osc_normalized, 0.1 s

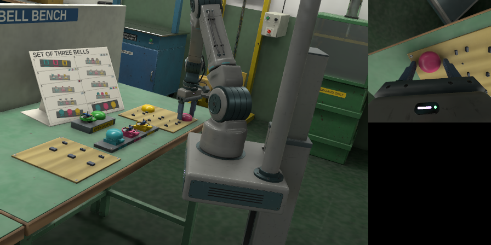R 180 -457 16, 0 0 -100, 62 79 0, 71. Base. Camera 225 1330 595, -2 -95 -32, -99 -3 15

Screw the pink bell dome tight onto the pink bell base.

[0.003, -0.001, -0.001, 0.000, 0.000, 0.000, 0.02, 0.000, 0.000, 0.000]
